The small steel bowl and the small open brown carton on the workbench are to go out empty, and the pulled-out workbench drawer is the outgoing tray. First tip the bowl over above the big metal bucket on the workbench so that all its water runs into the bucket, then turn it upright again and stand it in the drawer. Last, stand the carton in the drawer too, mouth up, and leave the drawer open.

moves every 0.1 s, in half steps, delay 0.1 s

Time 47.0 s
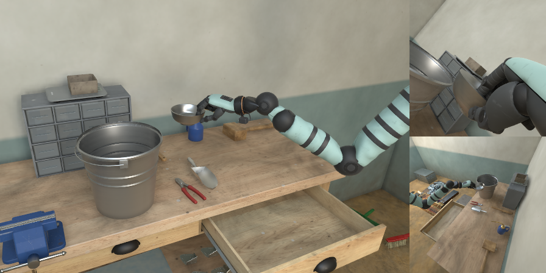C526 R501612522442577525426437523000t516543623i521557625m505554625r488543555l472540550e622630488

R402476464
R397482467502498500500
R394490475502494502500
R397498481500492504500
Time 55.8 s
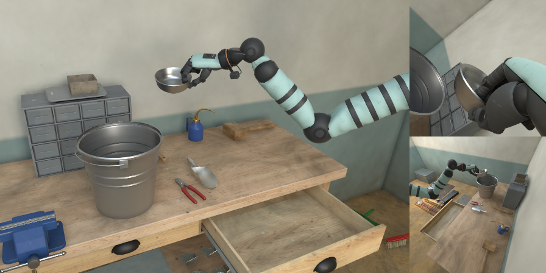C526 R495587521457587526411455502000t515542623i521555624m505553624r488543555l472540550e602612496

R544598489478508495500
R543598481482504496500
R543596481486500496500
R545596477490496499500
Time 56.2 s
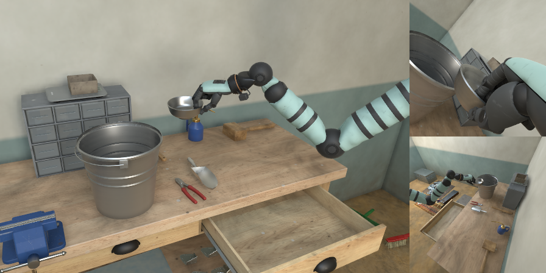C526 R505609518461591515409460512000t515542623i521555624m505553624r488543555l472540550e616624496

R546594471492492499500
R551592464496486500500
R553586460498482500500
R558582457500480500500
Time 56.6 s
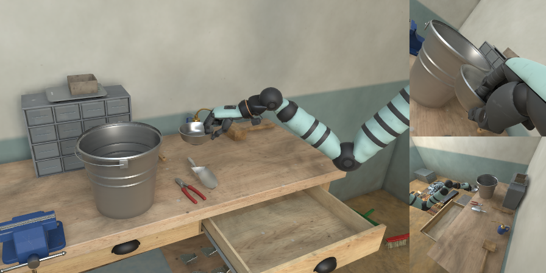C526 R516630511461592508408461507000t515542623i521555624m505553624r488543555l472540550e632634493

R560576455500478500500
R564572453500478500500
R568570454500478500500
R570570454500478500500
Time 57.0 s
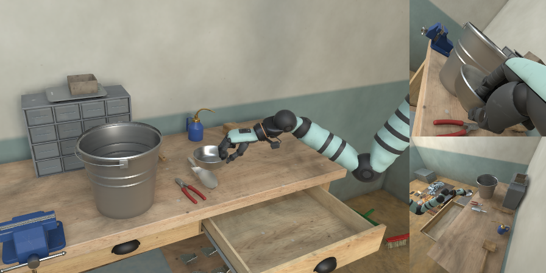C526 R530646501461592502408461492000t515542623i521555624m505553624r488543555l472540550e648641489

R572570458500478498500
R569572464498480498500
R566578472498482500500
R565586482498484500500
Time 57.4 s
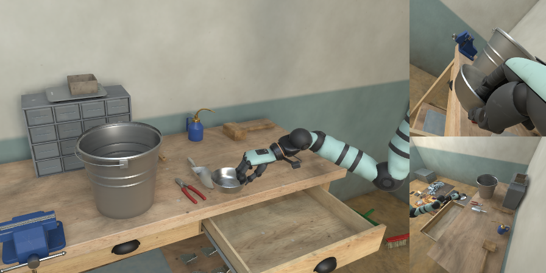C526 R544660493461592496410462479000t515542623i521555624m505553624r488543555l472540550e660643485

R560590491498488500500
R550594500498492502500
R544600505
R535602508500500502500
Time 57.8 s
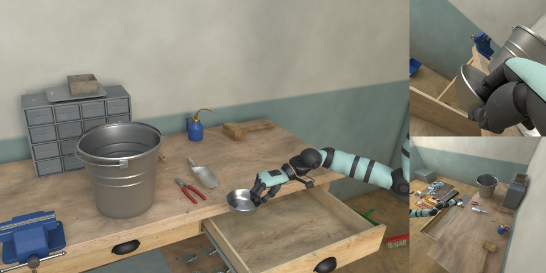C526 R559683491461592491413460471000t515542623i521555624m505553624r488543555l472540550e673644478

R530604506
R524604505500502502500
R518602502
R512590501
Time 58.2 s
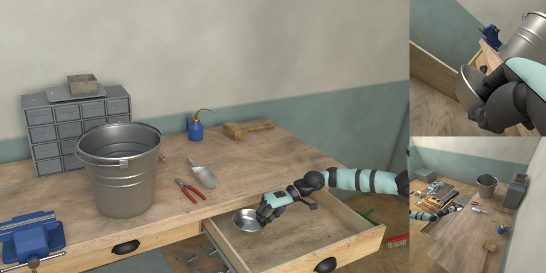C526 R565706492460591491413459472000t515542623i521555624m505553624r488543555l472540550e673644478

R508574501
R504550500502502500500
R502530500t503527487i499484493m500485491
R500514500t501510497i500495498m500494497
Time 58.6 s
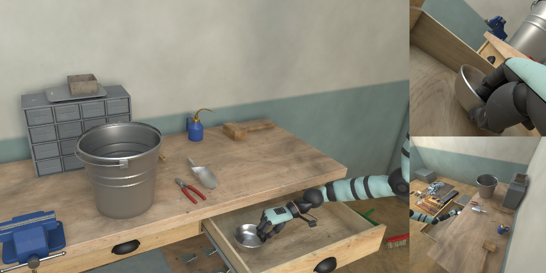C526 R566720492460591492413459473000t516542623i521555624m505553624r488543555l472540550e670644480

Rt500499500i500501500m500501500
hold
Rt500500499i500501500m500501500
Rt500500499i500501500m500501500
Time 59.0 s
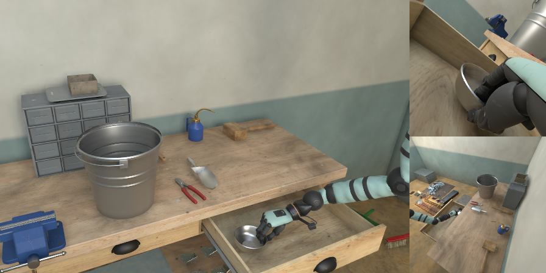C526 R566721493460591492413459472002t516539624i521557624m505555624r488543555l472540550e669644480

Rt500498500i500503500m500503500
Rt500491500i501508500m500508500r500499503l500499502
Rt500487501i501514500m500513500r500497506l501498505
Ri501510501m500510501r500498507l501498506
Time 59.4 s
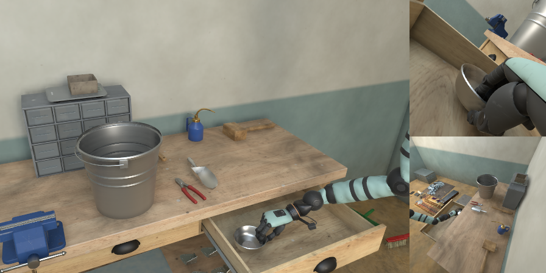C526 R566721493460591492413459473011t516535624i522562624m505560624r488542557l472540551e669644480

Rr500498506l501498506
Ri500499500r500500505l500499504
Ri500498500
Ri500498500r500500502l500500501
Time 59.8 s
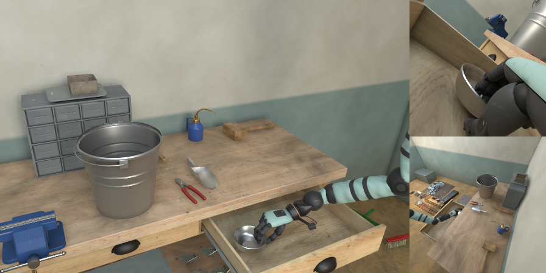C526 R566721493460591492413459473028t515526624i523570625m505568625r489540564l473537558e669644480

Rl500500501
hold
hold
R500480500
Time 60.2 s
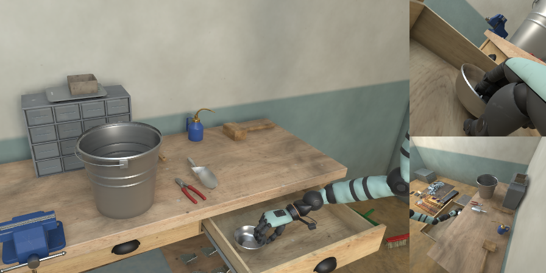C526 R566721493460591492413459473027t515526624i522568625m505568625r489540566l473537559e669644480

R502454502
R501432506
R499414512498502500500
R495404524498508500500
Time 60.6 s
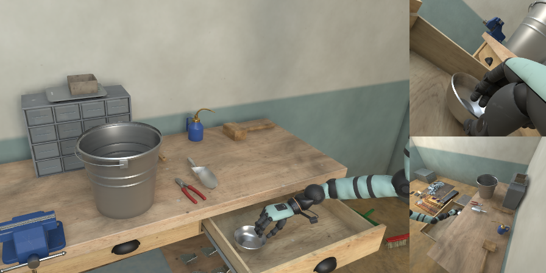C526 R566710494460591492413459473027t515526624i522568625m505568625r489540566l473537559e674644477

R494402535498514500500
R492404545498518502500
R489410555498522502500
R489414561496526502500
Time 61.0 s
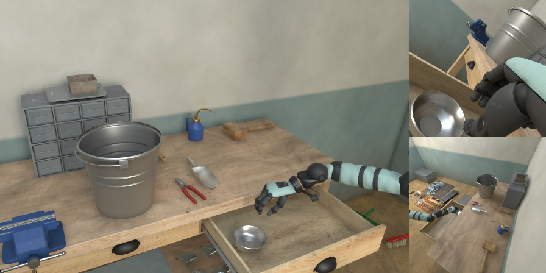C526 R565688502459591495410458484027t515526624i522568625m505568625r489540566l473537559e676644475

R486416565496528503500
R484420569498528504500
R479424570500528504500
R471428575500526502500
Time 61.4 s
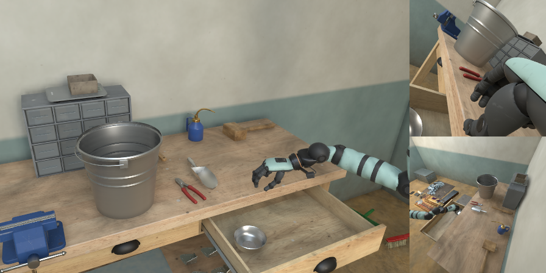C526 R561670517457590502410457504027t515526624i522568625m505568625r489540566l473537559e673644478

R465432574500526500500
R457434575500526500500
R453440573500524498500
R445442574500524498500
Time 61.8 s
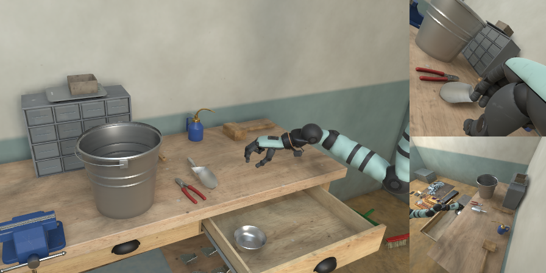C526 R554657532457590509412456520027t515526624i522568625m505568625r489540566l473537559e665644484

R443442572500522498500
R443442570500522498500
R445440572500524496500
R449438570498524498500
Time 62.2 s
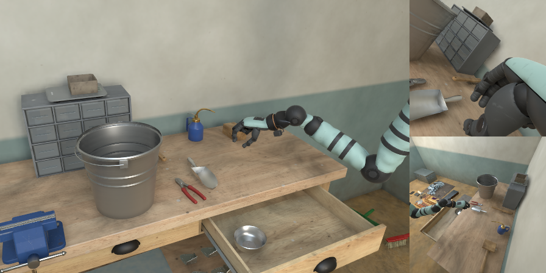C526 R539643550462591516417458537027t515526624i522568625m505568625r489540566l473537559e646639497

R451434573498522498500
R457434573498522498500
R457434573496524498500
R459434576494524497500
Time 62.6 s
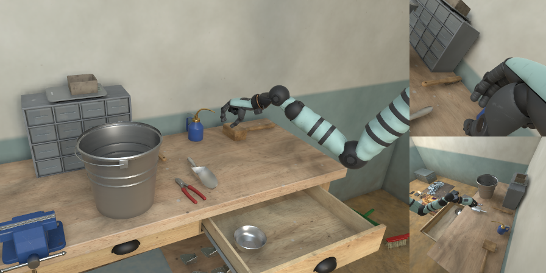C526 R529628566466592520424461552027t515526624i522568625m505568625r489540566l473537559e628629506

R459430576496524498500
R463428574497524496500
R463428572495524495500
R463424574495524493500
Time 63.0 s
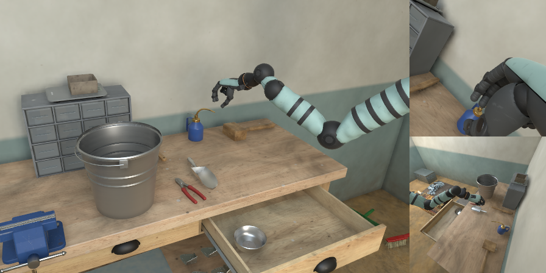C526 R521615579471593521432465565027t515526624i522568625m505568625r489540566l473537559e613616512

R467422571495526491500
R474422561497526490500
R482430552499524490500
R489442541499520492500
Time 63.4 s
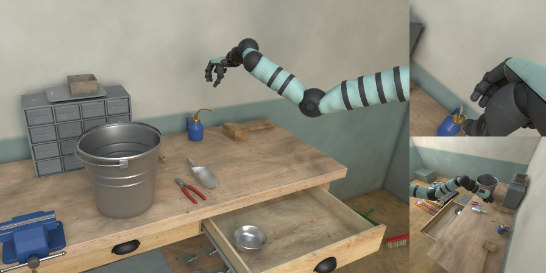C526 R513596595481596521445472579027t515526624i522568625m505568625r489540566l473537559e593583520

R495458528501516492500
R498478514
hold
hold
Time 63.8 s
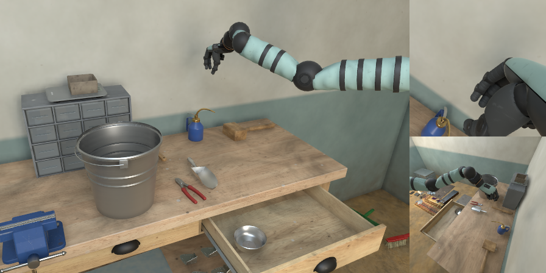C526 R512588600487597522452474584027t515526624i522568625m505568625r489540566l473537559e590571521

hold
hold
B501504500
B502511500
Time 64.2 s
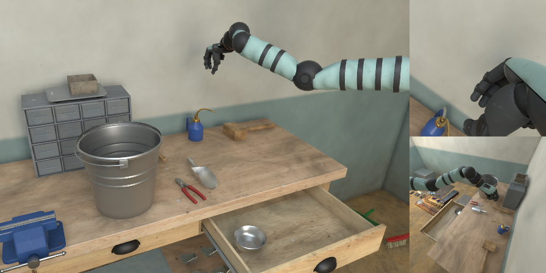C526 R512589600487597523452474584027t515526624i522568625m505568625r489540566l473537559e589571521

B504520500
B505528499
R498498500 B507535499
B508541499
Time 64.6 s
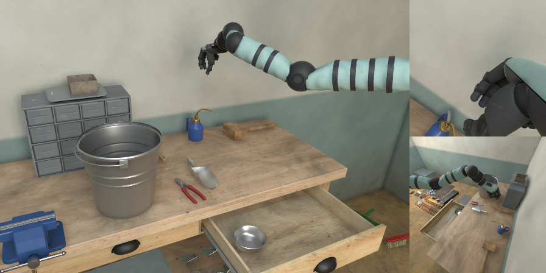C526 R503589598487597523452474584027t515526624i522568625m505568625r489540566l473537559e578571518

B509547499
B510553499
B511558499
B512562499
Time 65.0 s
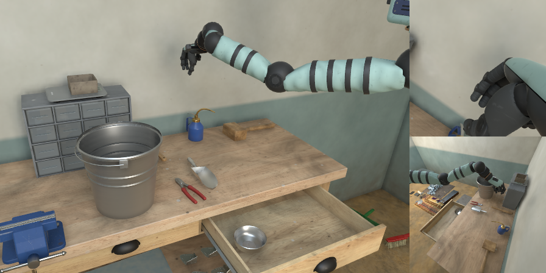C526 R485589593487597523452474584027t515526624i522568625m505568625r489540566l473537559e562571513

B513565499
B513567499
B513567499
B513567499
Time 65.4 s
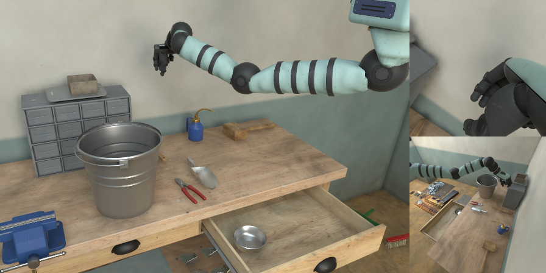C526 R453588585487597523452474584027t515526624i522568625m505568625r489540566l473537559e527571504

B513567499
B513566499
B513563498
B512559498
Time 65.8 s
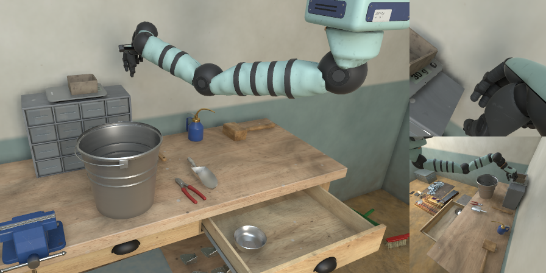C526 R425588578487597523453474584027t515526624i522568625m505568625r489540566l473537559e498571497

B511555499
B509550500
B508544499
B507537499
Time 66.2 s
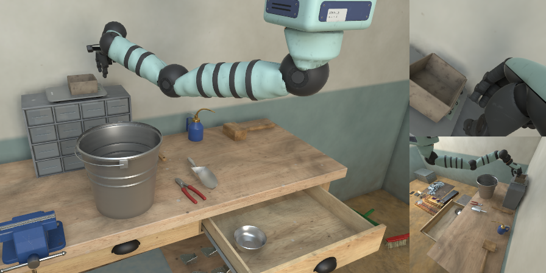C526 R402588572487597523453474584027t515526624i522568625m505568625r489540566l473537559e476571491

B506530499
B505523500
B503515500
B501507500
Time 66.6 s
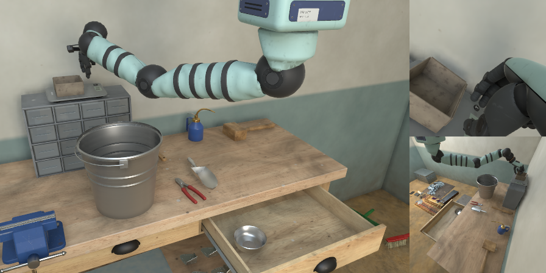C526 R390588569488597523453474584027t515526624i522568625m505568625r489540566l473537559e466571488

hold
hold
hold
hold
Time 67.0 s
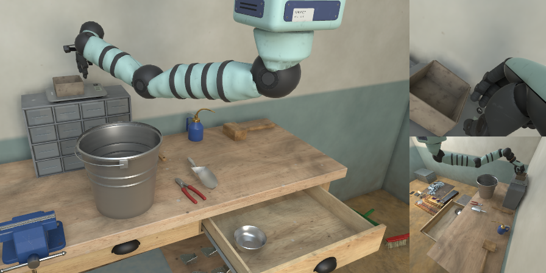C526 R389588569488597523453474584027t515526624i522568625m505568625r489540566l473537559e466571488

R488498486500498500500
R475496471500496500500
R459494453500492500500
R452498448500490500500
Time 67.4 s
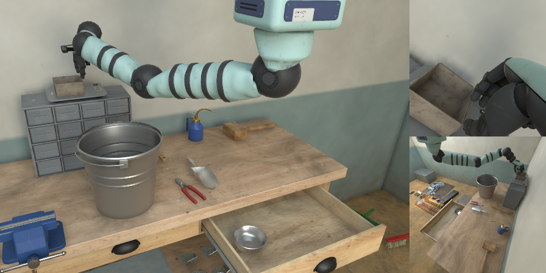C526 R386588565487597523451474583027t515526624i522568625m505568625r489540566l473537559e464570485

R460520467500492500500
R476542495
R489550507
R496546503
